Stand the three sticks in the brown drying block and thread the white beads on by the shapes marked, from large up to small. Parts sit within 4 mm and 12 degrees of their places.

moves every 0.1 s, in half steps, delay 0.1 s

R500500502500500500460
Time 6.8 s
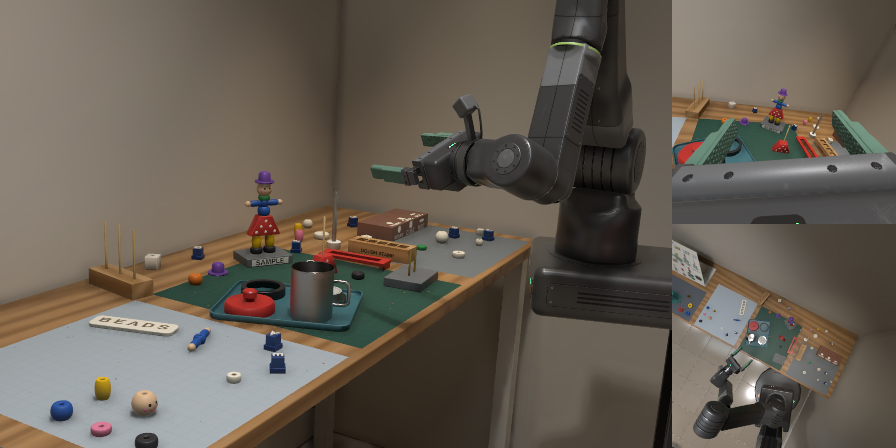C513 R524542573436507576570464562110e587457559

R492502506492504504460
R479506511483512511460
R467512514469522520460
R457516517457528527460
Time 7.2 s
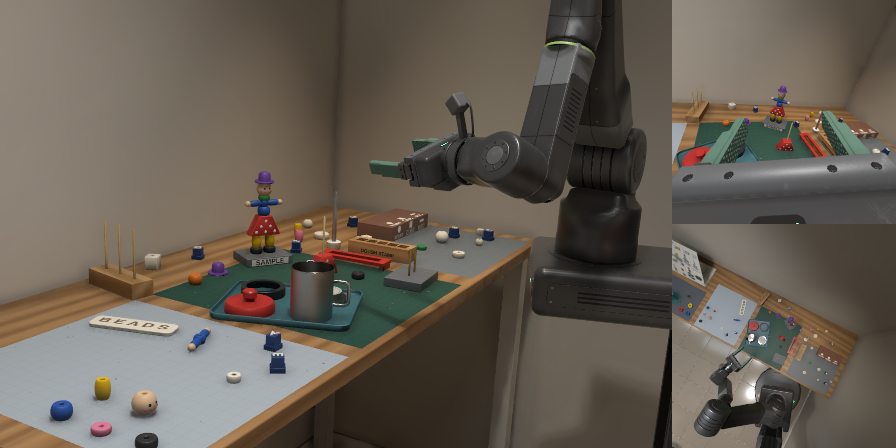C513 R521543574440510579575473560076e585457560

R453516519454532531460
R455516519454532535475
R457518515454532537500
R459516512454534537500
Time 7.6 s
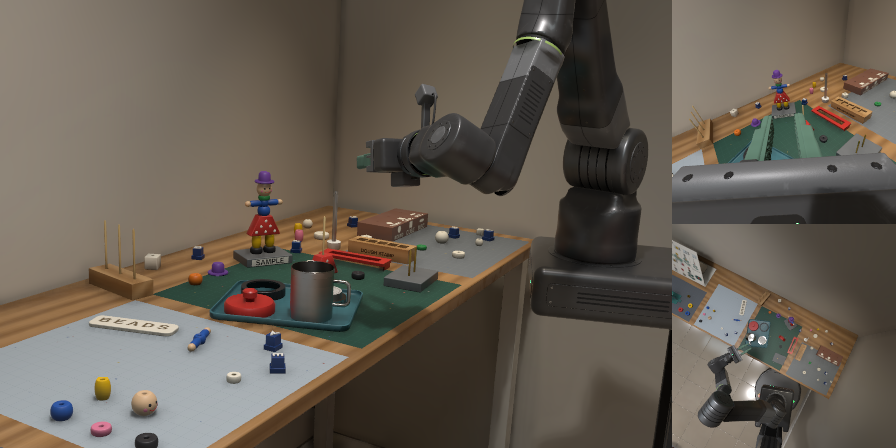C513 R511547577455526586589511543024e578458563

R461514512456534537500
R463514512458534536500
R465514512458536536500
R467514510458538536500
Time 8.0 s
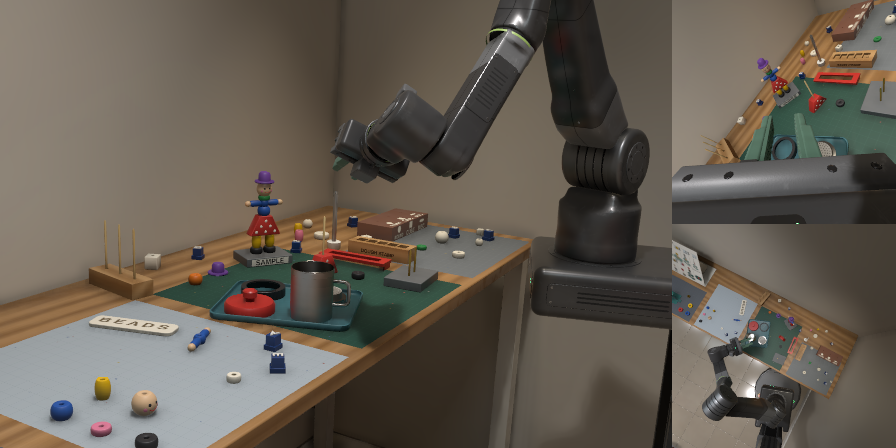C513 R502550580468544584589545510024e573459566

R467514510460538538500
R466514508462538538500
R466512508464540536500
R466512508464542536500
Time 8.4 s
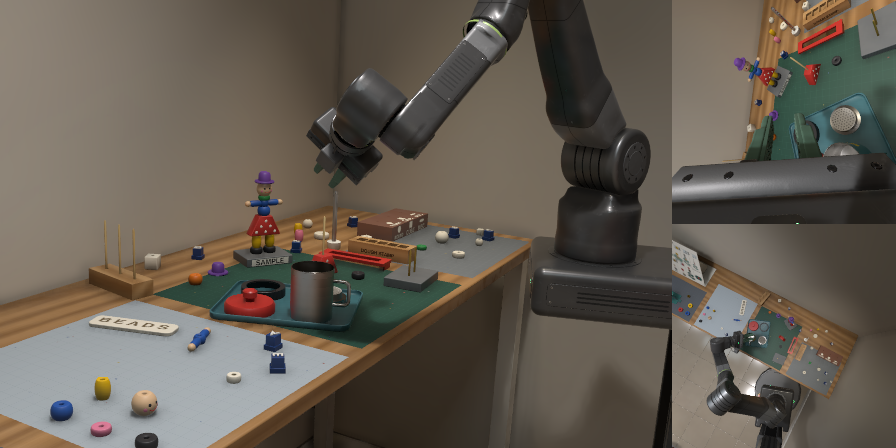C513 R494553581477560576570565470024e569460571

R466512508464544536500
R466512508464546534500
R466510506466546534500
R466510506466546532500
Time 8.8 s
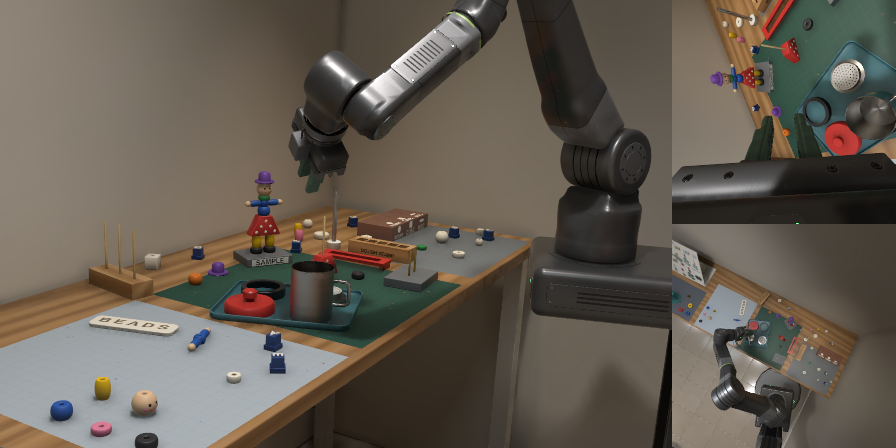C513 R486556583484574565535566434024e565460574

R466510506466548532500
R466510506468550530500
R466510506470550530500
R466510506470550528500
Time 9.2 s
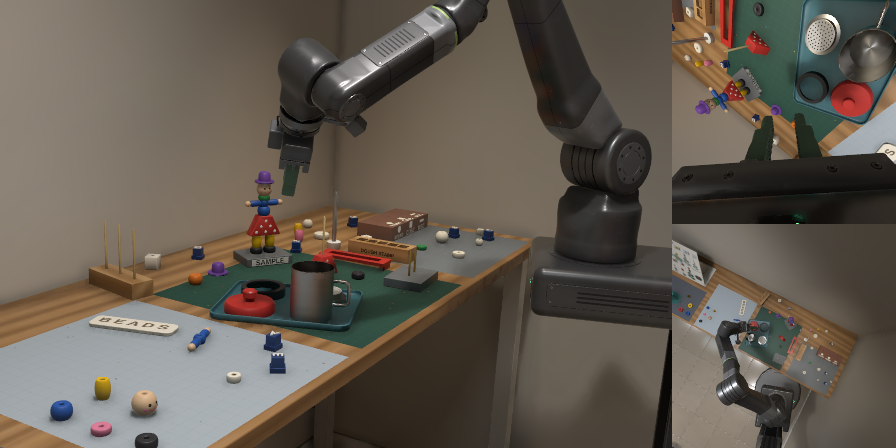C513 R478559583487585551493550414024e561461579

R466508506467552526500
R466508506467554526500
R464508506469554524500
R464508506469554524500
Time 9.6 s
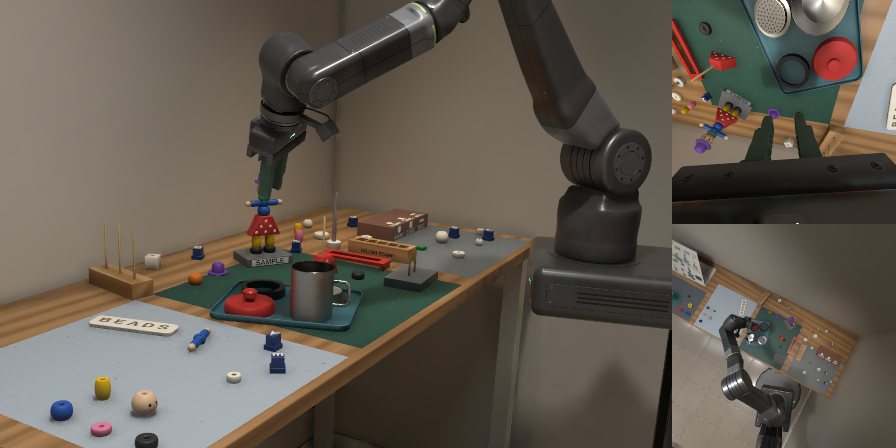C513 R471561584487593535451524416024e557462583

R464508506469556522500
R464508506469556520500
R462508506469556518500
R462508506469556518500
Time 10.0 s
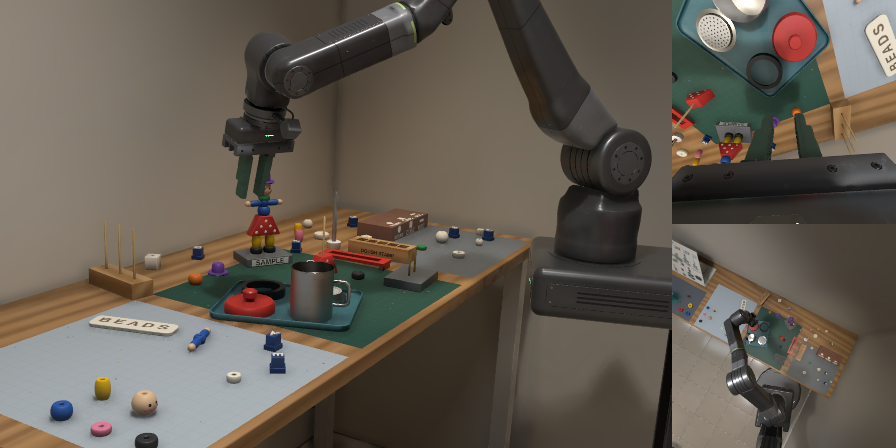C513 R462564585483597520419498442024e553464587

R460506506469556516500
R460506506469556514500
R458508508467556512500
R458508508467558512500
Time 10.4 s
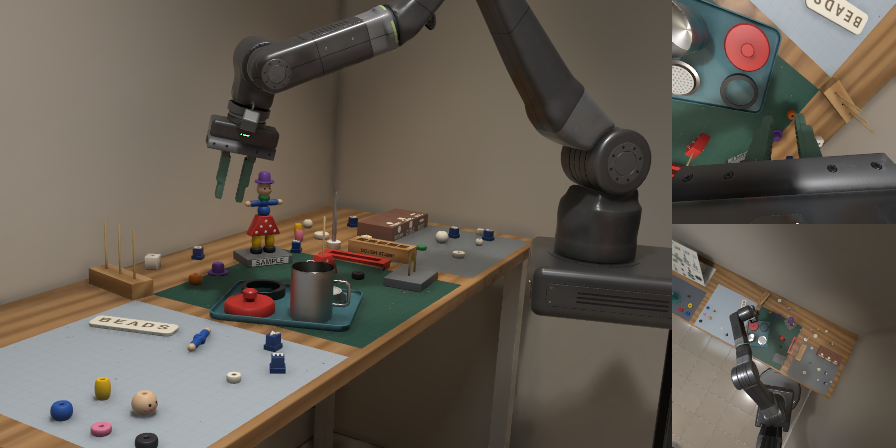C513 R453566586478597505404479483024e549467591

R456506509467558512500
R454506509467556510500
R453508511464556508500
R451508511464556506500
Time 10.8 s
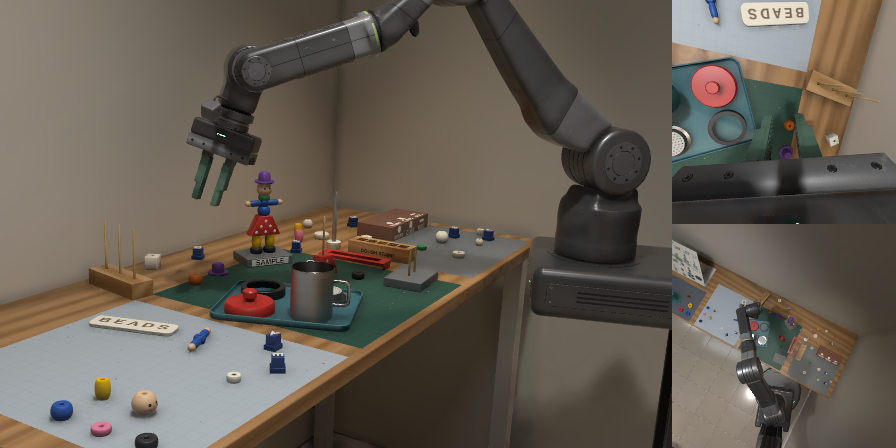C513 R442568588469595490410475537024e543471596

R447508511464556506500
R445508511464556506500
R439510514462554506500
R435510516462552506500
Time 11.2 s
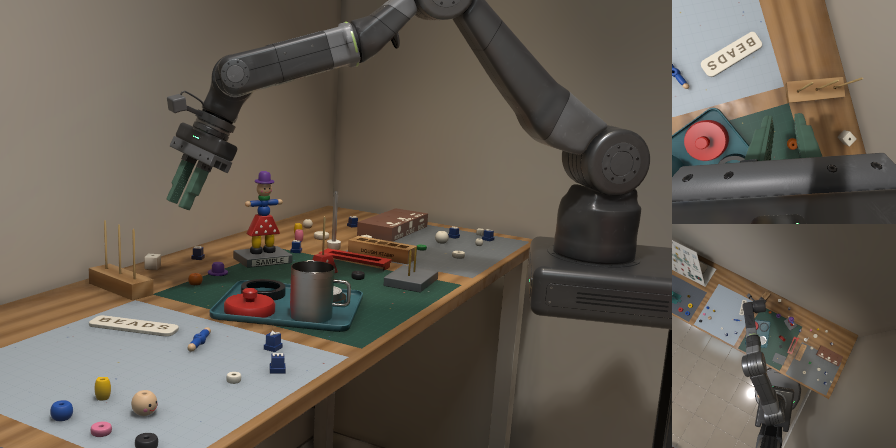C513 R429570590459589480435488575024e537478599

R443508515468542506500
R459504510478528505500
R478502507490514503500
R492498502
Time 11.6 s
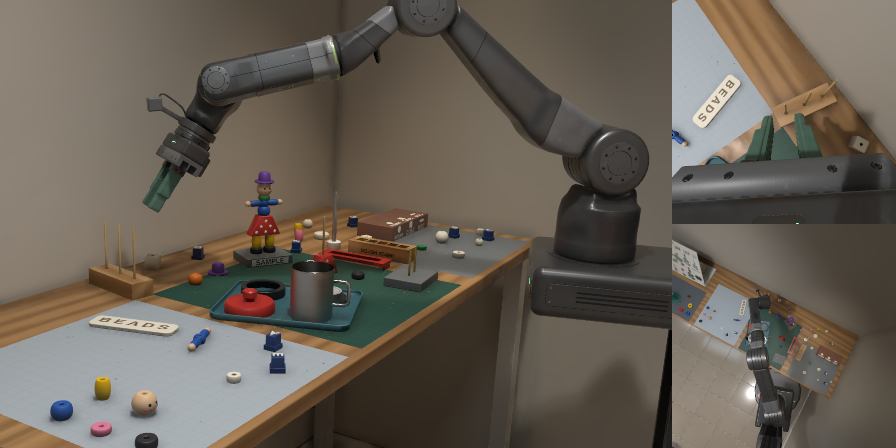C513 R419572593452584475454500589024e532483602

hold
hold
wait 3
R504496502
hold
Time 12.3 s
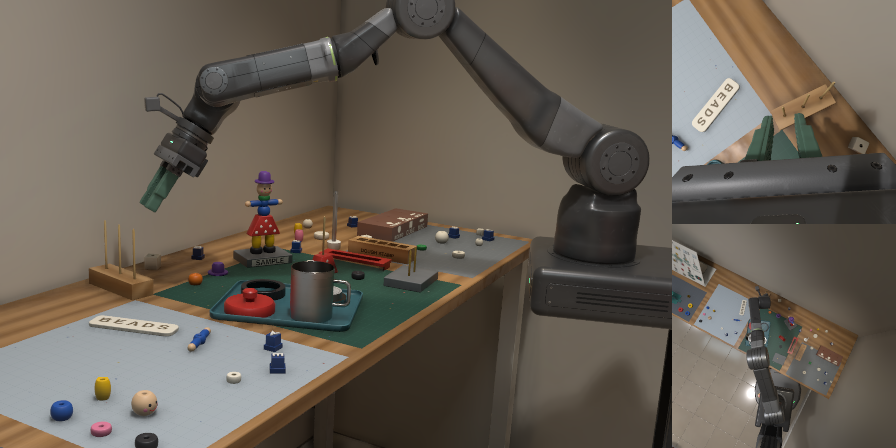C513 R419572593452584475454500589024e532484602

R504498502
hold
hold
R498508498
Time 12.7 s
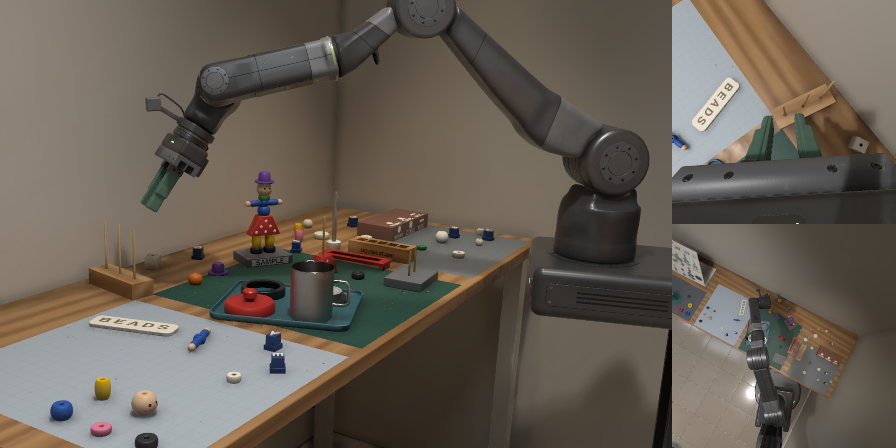C513 R419572593452584475454500589024e532483602

R494522496
R488542493
R483558489
R479570487
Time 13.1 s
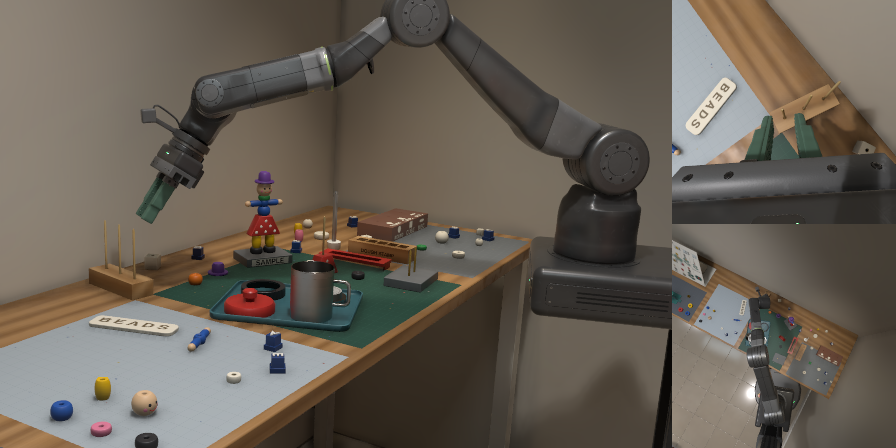C513 R416581591452584475454500589024e528490601

R479572487498500502492
R483566491
R492556494
R496538498
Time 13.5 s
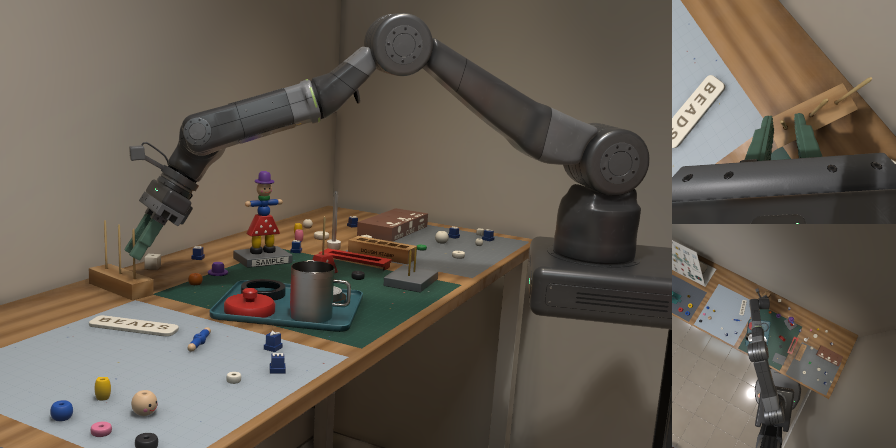C513 R412594589452584475454500589022e523499599

R500524500
R502510502
R502502502
hold
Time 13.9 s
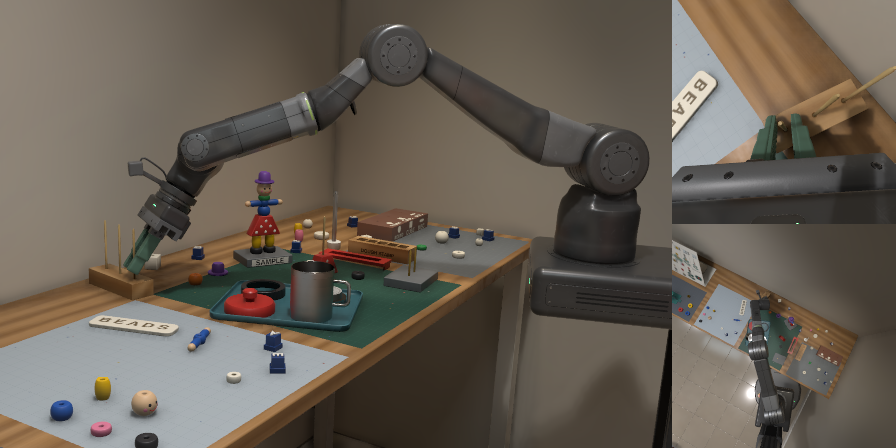C513 R412599589451584475454500589016e521503599

hold
R502496502500500500484
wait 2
R502498500
hold
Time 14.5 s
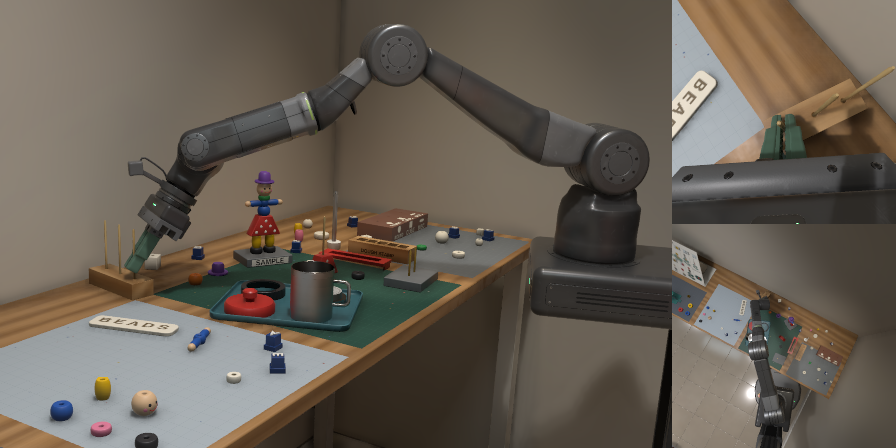C513 R412599589452584475454500589003e521503599

hold
hold
hold
hold
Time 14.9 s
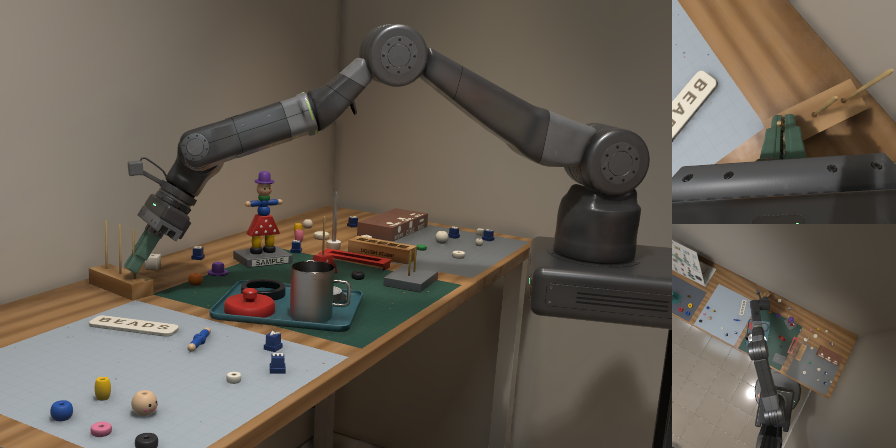C513 R412599589452584475454500589003e521503599

R502484502
R502468502
R502452502
R502444500
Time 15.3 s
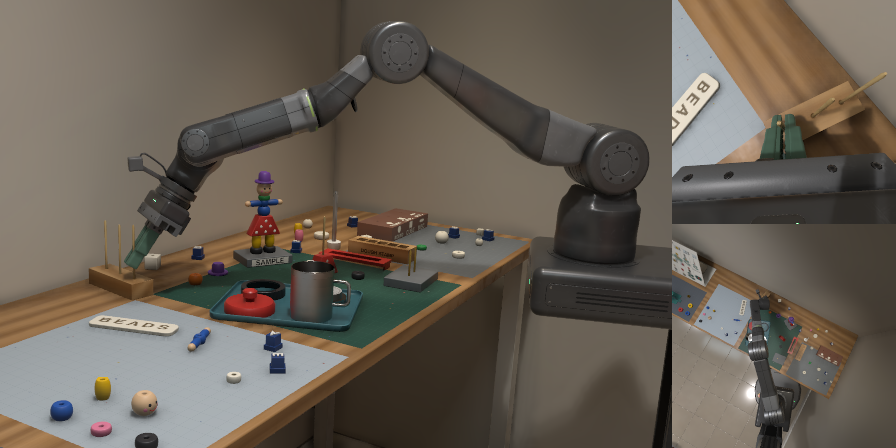C513 R412595589451584475454500589003e523500599

R502422500
R504402504
R511390509
R517390517
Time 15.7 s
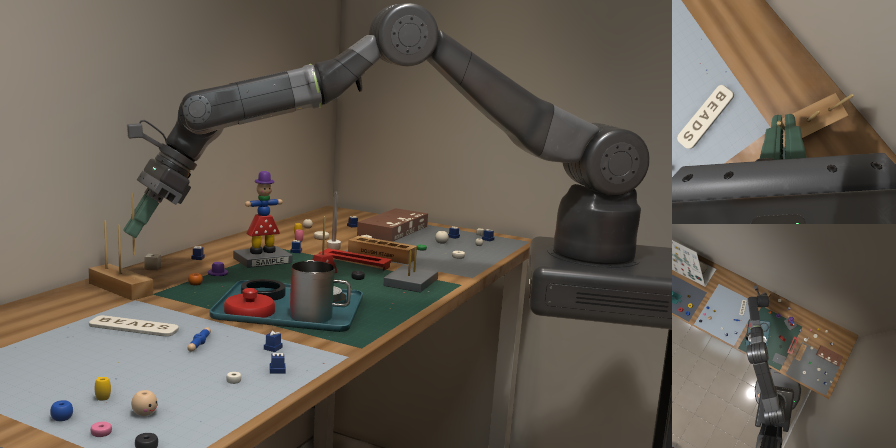C513 R412580589451584475454500589003e526493599

R530394528500502500500
R542404542500504500500
R555420555500506500500
R566438566500506498500
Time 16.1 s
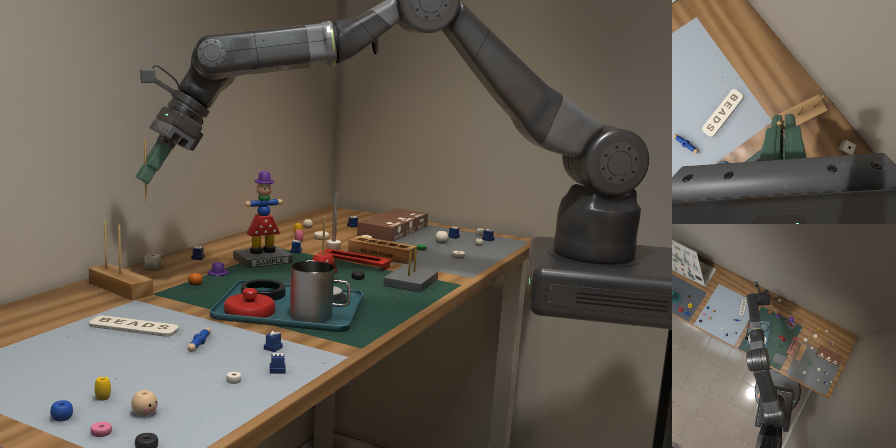C513 R419556596451583476456500590003e538475604

R573458576500508498500
R577474580500510500500
R581486581500510500500
R581494581502510500500
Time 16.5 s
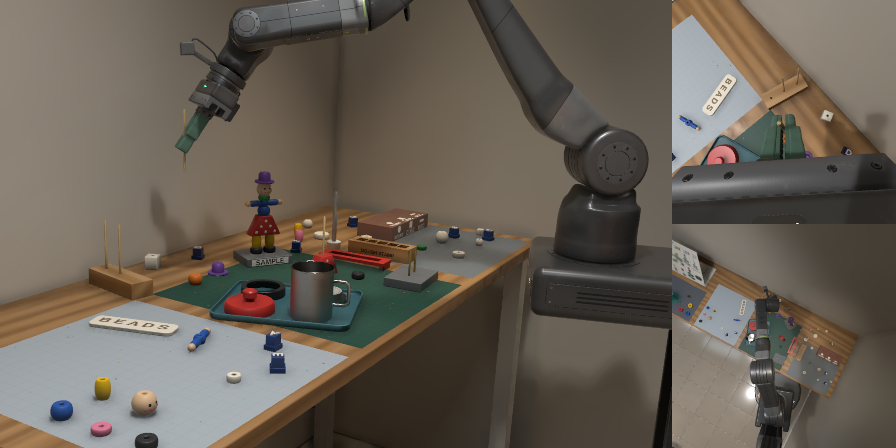C513 R434548612449583479462500592003e551462612

R581498581500512498500
R581500581500512498500
R581498581500514500500
R581498581502514500500
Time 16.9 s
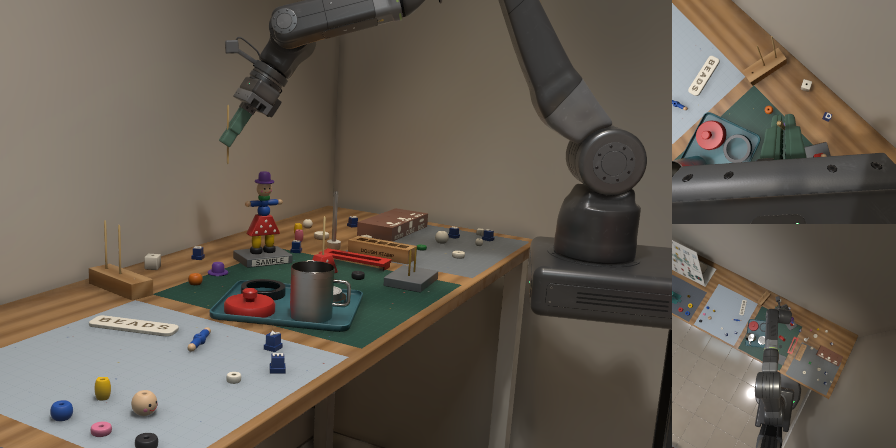C513 R452548630448584483470500595003e563453618

R581498581502514500500
R579500582500514498500
R579500582500516498500
R581500581500518500500
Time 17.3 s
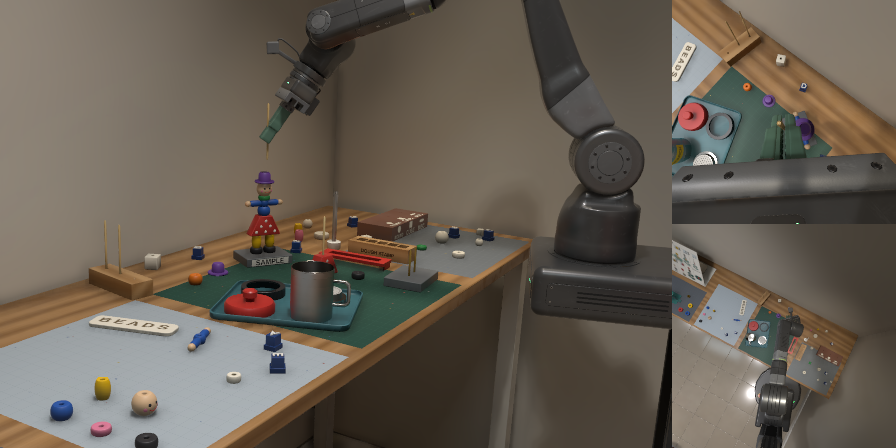C513 R468548648447584489480500598003e574448623

R583498581500518500500
R581498581500518500500
R579498582502518498500
R581498583502520498500
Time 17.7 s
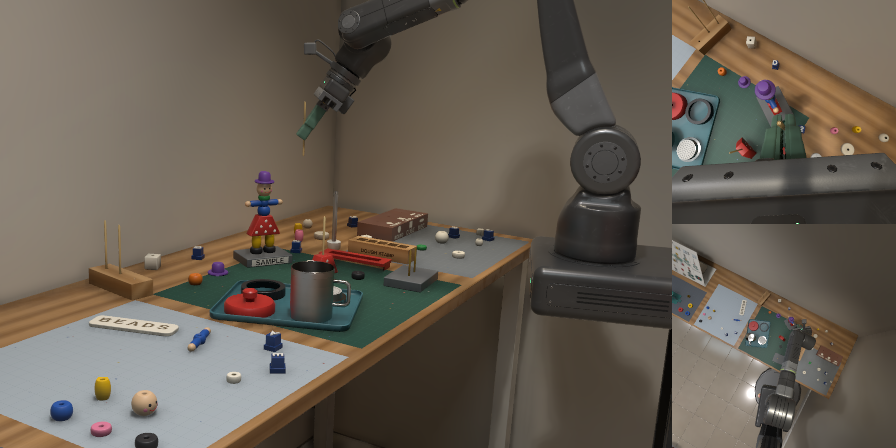C513 R483548663445583495492501600003e581445626

R581498581500520500500
R581500581500520500500
R581498581502522500500
R581500581502522498500
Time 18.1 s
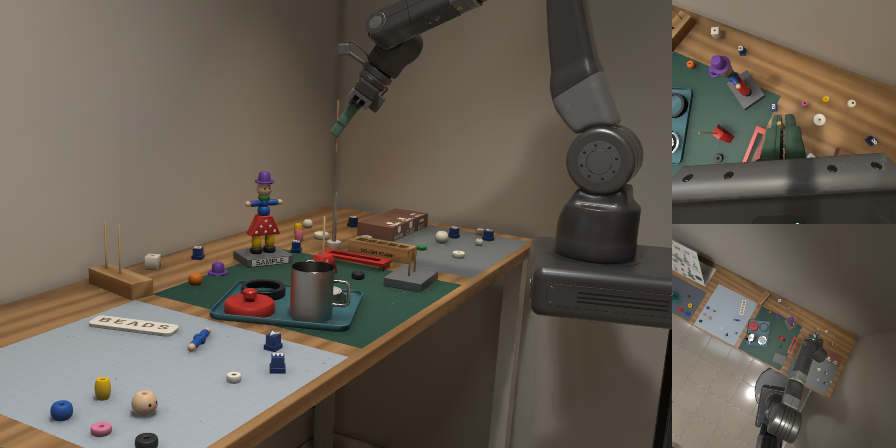C513 R500548681445584503507501600003e589443630

R581498581500522500500
R581500581500522500500
R583500581502522500500
R581500581502524498500
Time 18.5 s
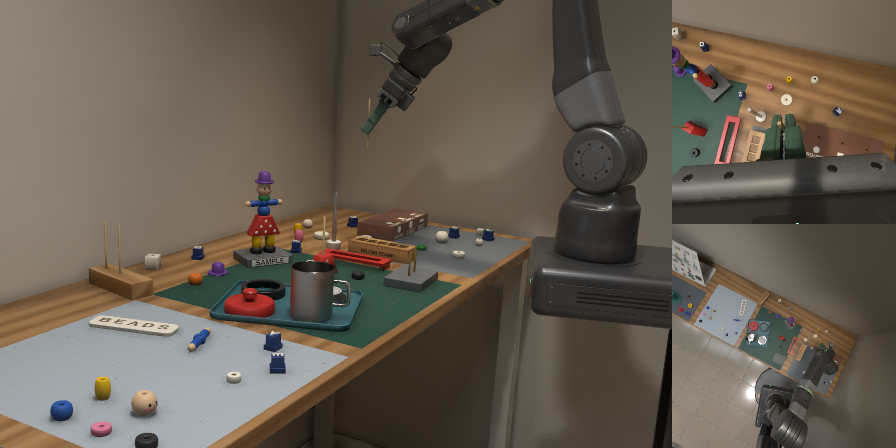C513 R518548699446584512523501597003e595442634

R581500581500524498500
R579504582500522500500
R577518582500522500500
R573534578502522500500
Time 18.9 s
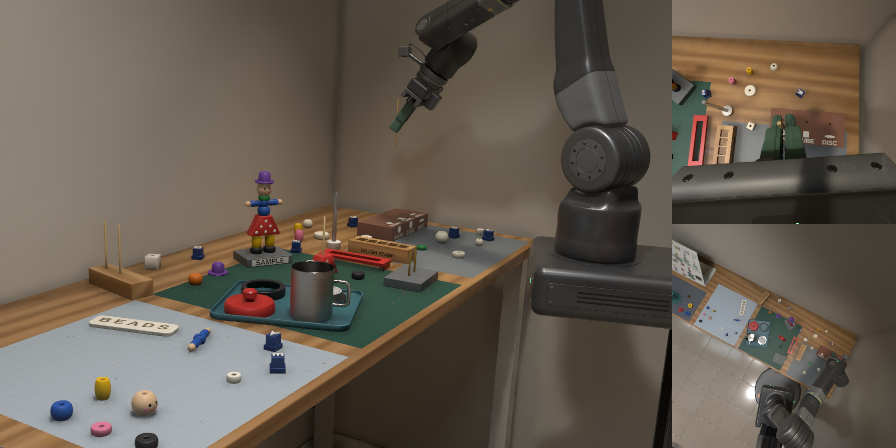C513 R535548717449584521539501592003e599442639

R560556571502518498500
R548574561500514498500
R531592546500508500500
R516600529502504500500
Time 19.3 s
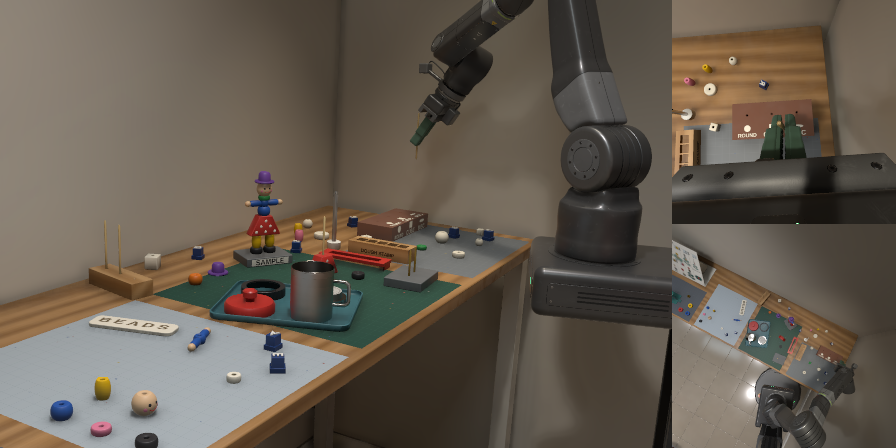C513 R549562735453584527551501586003e596449656

R501600516
R494592506
R494568502
R496540500
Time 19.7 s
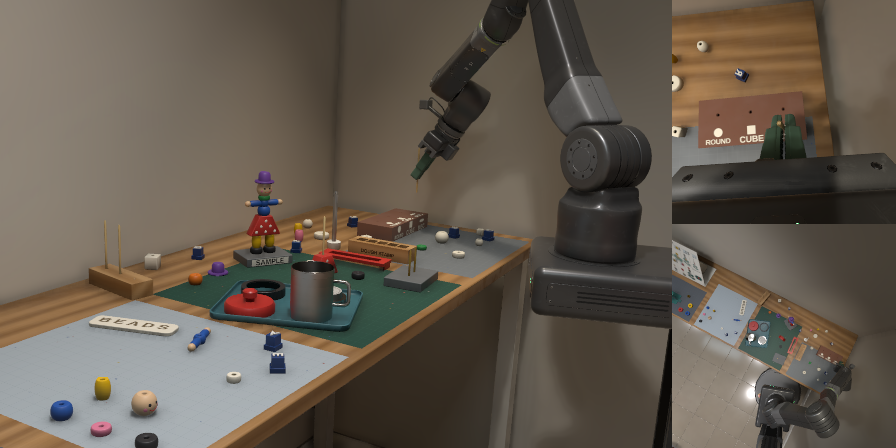C513 R549583738454584528552500585003e590458669

R498516498
R500504498
hold
hold
